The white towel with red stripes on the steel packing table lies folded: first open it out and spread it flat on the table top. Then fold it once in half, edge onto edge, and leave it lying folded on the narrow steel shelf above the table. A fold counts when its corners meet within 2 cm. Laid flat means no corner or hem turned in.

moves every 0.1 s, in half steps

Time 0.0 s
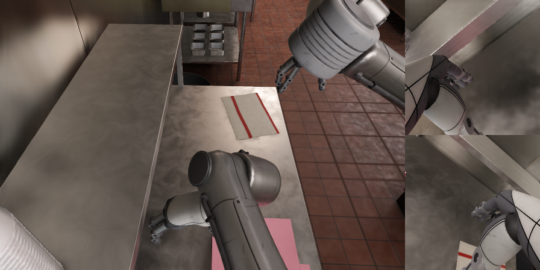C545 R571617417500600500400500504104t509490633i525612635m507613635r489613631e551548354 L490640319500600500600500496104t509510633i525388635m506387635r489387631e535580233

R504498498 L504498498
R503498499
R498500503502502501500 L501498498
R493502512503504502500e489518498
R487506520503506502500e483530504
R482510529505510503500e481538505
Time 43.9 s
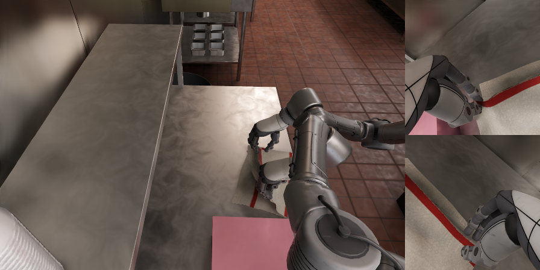C545 R553686419499600500400499504017t516534634i525567635m506567635r489568632e657674424 L548673367499600500600501495000t518454632i526442635m503446634r489449631e544598288

R500490493496498500500t498490500i500511500m500511500r500511500 Lt505461476
R500484488493498500500t498489500i500511501m500511501r500511500 Lt505461476
R501480487488498500500t498489500i500511501m500511501r500511500e488502500 Lt505461476
R501478487488498500500t499491500i500509500m500509500r500509500 Lt505461476
R499478486488500500500t499494500 Lt505461476
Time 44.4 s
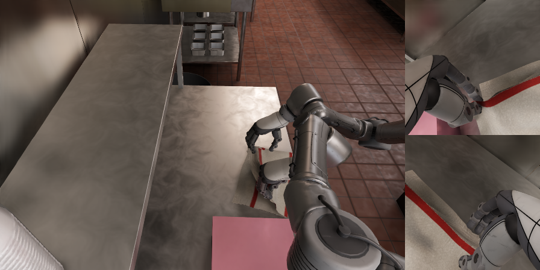C545 R552682416500600492400500503050t513518634i525584636m506584636r489585632e654674424 L548673367499600500600501495000t518454632i526442635m503446634r489449631e544598288

R499480483487500499500r500502500 L502498497503500499500t505461476
R496484479486498501500 L502498497507500500500t505461476
R497490475483498501500 L502498497509500501500t505461476
R497494470483498501500 L502498497510500499500t505461476
R498496468484498500500 L503498495513500498500t505461476
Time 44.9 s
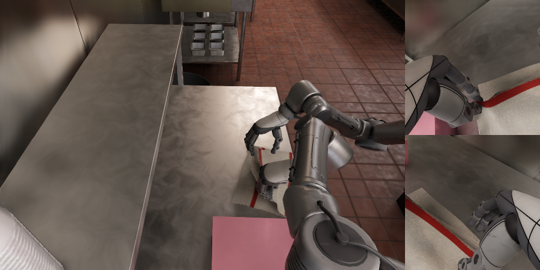C545 R551679410500597477400500501056t513515634i525587635m506587635r489587632e652675424 L548673367499600506600501495000t518454633i526442635m503446634r489449631e543598285

R498496466481498500500 L501498494514498499500t505461476
R498496466481498500500 L500500496514498499500t505461476
R498498468483498501500 L502500497512500500500t505461476
R498500468484498500500 L502498497512500500500t505461476
R498504468487498499500 L502498497510500499500t505461476
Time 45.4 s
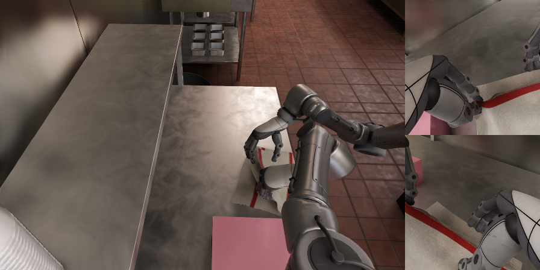C545 R550679401500593463400500500056t513515634i525587635m506587635r489587632e650677421 L548673367500599517600501496000t518454632i526442635m503446634r489449631e540600280

R499510471493498500500 Lt505461476
R500516474494500501500 L502498497503500499500t505461476
R500520477 L502498497502500501500t505461476
R500518481 Lt505461476
R499512486 Lt505461476
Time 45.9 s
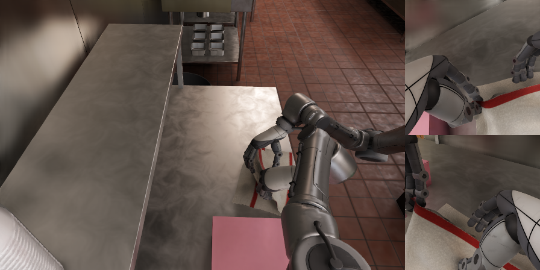C545 R549683394501590457400500499056t513515634i525587635m506587635r489587632e651681416 L548673367500598521600501496000t518454632i526442635m503446634r489449631e540601279

R502506489 Lt505461476
Lt505461476
Lt505461476
Lt505461476
R501498498 Lt505461476
Lt505461476
Lt505461476
R501498498 Lt505461476
Lt505461476
Lt505461476
Lt505461476
Lt505461476
Rt500503500i500498500m500498500r500498500 Lt505461476
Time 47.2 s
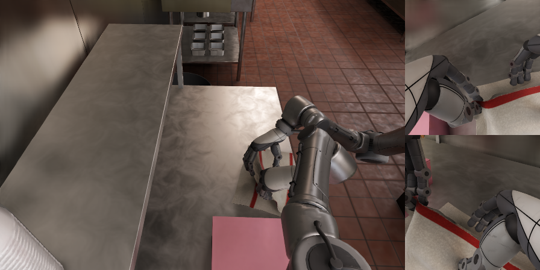C545 R549684393501590457400500499056t513515634i525587635m506587635r489587632e651681415 L548673367500598521600501496000t518454632i526442635m503446634r489449631e540601279

R501500498501500498500t501506500i500495500m500495500r500495500e491504499 Lt505461476
R502502497501500494500r500495500e486502501 Lt505461476
R500502496500500488500t501505500i500495500m500495500r500495500 Lt505461476
R499504494501500487500t501504500i500495500m500495500r500495500 Lt505461476
R500504496501500487500t501504500m500495500r500495500 Lt505461476
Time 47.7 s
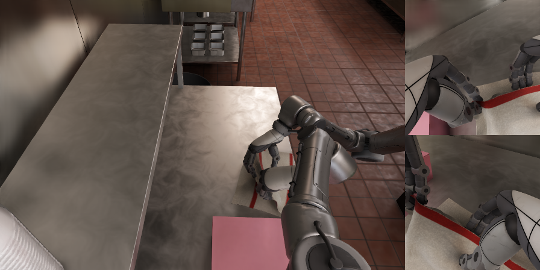C545 R549686392508590458400509499041t514522634i525579635m506579635r489580632e648681416 L548673367500598521600501496000t518454632i526442635m503446634r489449631e540601279

R500502496500500488500t501504500i500496500m500495500r500494500 Lt505461476
R502500497500500493500t501504500i500496500m500495500r500494500 Lt505461476
R504500498500500496500t501504500i500496500m500495500r500494500 Lt505461476
Rt501504500i500496500m500495500r500494500 Lt505461476
Rt501504500i500496500m500495500r500494500 Lt505461476
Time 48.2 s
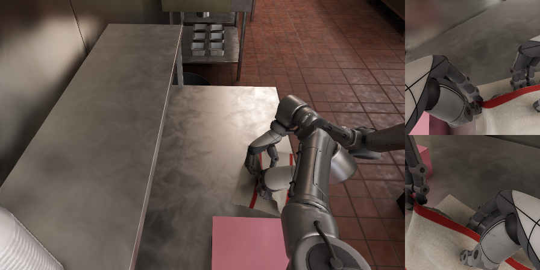C545 R549686392513590458401514499028t515528634i525573635m506572635r489571632e645680418 L548673367500598521600501496000t518454632i526442635m503446634r489449631e540601279

R504498498t501504500i500496500m500495500r500494500 Lt505461476
Rt501504500i500496500m500495500r500494500 Lt505461476
R504498498t501504500i500496500m500495500r500494500 Lt505461476
R504498498t501504500i500496500m500495500r500494500 Lt505461476
R504498498t501504500i500496500m500495500r500494500 Lt505461476
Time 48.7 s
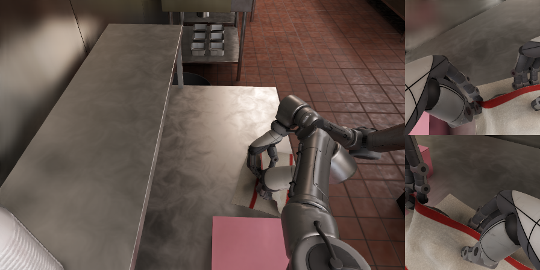C545 R550686392513590458401514499016t516534634i525567635m506564635r489561632e645680418 L548673367500598521600501496000t518454632i526442635m503446634r489449631e540601279

R504498498t501505500i500496500m500495500r500494500 Lt505461476
R506498499i500496500m500495500r500494500 Lt505461476
Rt501505500i500496500m500495500r500494499 Lt505461476
Rt501505500i500495500m500495500r500494499 Lt505461476
R504498498i500495500m500495500 Lt505461476
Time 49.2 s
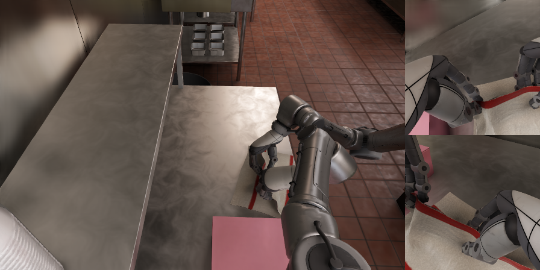C545 R550686392513590458401514499002t517540634i525561635m506557636r489552631e646680418 L548673367500598521600501496000t518454632i526442635m503446634r489449631e540601279

Rt501505500i500495500m500495500 Lt505461476
Rt501505500i500495500m500495500 Lt505461476
Rt501506500i499494500 Lt505461476
Rt501503499i499494499 Lt505461476
Rt502513496i498493497m500494497 Lt505461476
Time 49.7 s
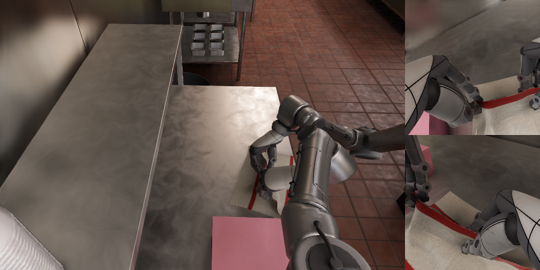C545 R551686392513590458401514499000t517539636i525556636m506554637r489551631e646680418 L548673367500598521600501496000t518454632i526442635m503446634r489449631e540601279

Rt504531487i496484493m499489494 Lt505461476
Rt507547476i494476488m499484491 Lt505461476
Rt508551470i493473485m498483489 Lt505461476
Rt508550470 Lt505461476
Rt507549470i493473485 Lt505461476
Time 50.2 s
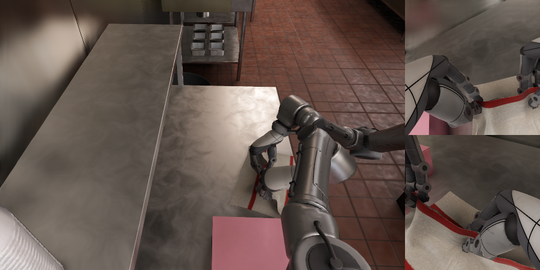C545 R551686392513590458401514499000t517542635i526556636m508555637r489551631e646680418 L548673367500598521600501496000t518454632i526442635m503446634r489449631e540601279

Rt507549471m498482490 Lt505461476
Rt507547472i493474486m497482490 Lt505461476
Rt506541479i494478489m498485492 Lt505461476
Rt504533485i495482492m499487493 Lt505461476
Rt503526490i497487495m499489495 Lt505461476
Rt502518494i497491496m499492496 Lt505461476
R504496500502500501500t502514496i497493498m497493497 Lt505461476
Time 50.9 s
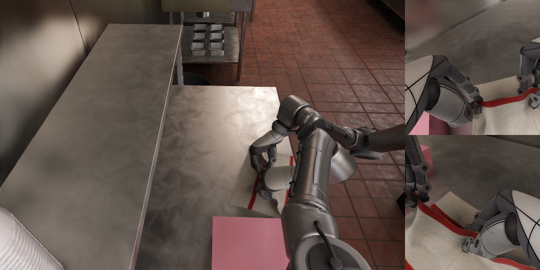C545 R551686392513590458401514499000t517542635i526556636m508555637r489551631e646680418 L548673367500598521600501496000t518454632i526442635m503446634r489449631e540601279

R504496505t502512496i497494498 Lt505461476
R504494509503500502500t501511497i498494498m499494497 Lt505461476
R505492515508502502500t501510497 Lt505461476
R506492518508502502500i499496498 Lt505462476
R506492518508502502500t501510498 Lt505462476
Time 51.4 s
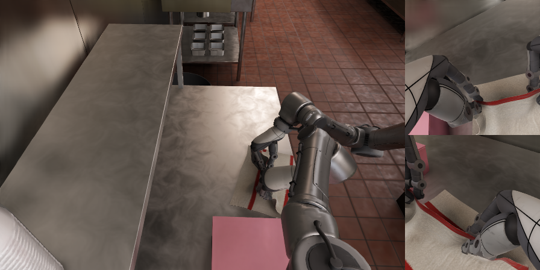C545 R551685395511592462401513500000t517540636i525556636m507554637r489551631e648679420 L548673367500598521600501496000t518453632i526441636m503446634r489449631e540601279

R503494514m500496498 Lt505462476
R503496511503500502500i500497499 Lt505462476m503511494
Ri500496499 Lt505462476
Lt505462477
Lt505462477i493528486m500512494
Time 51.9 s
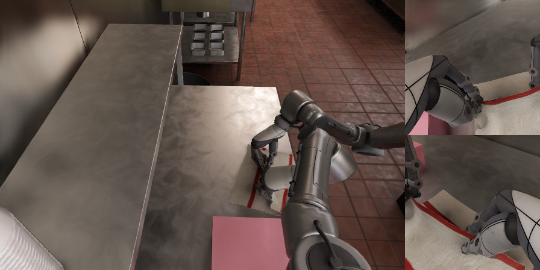C545 R552684398510593464401511501000t517540636i526556636m507555637r489551631e648678421 L548673367500598521600501496000t518453632i526441636m507446634r489448631e540601279

Lt505462477
Lt505462477
Rt502510497 Lt505461476i493529485m496513493
Lt505461476
Lt505461476
Rt500499500i500501500m500501500r500501500 Lt505461476
Lt505460476
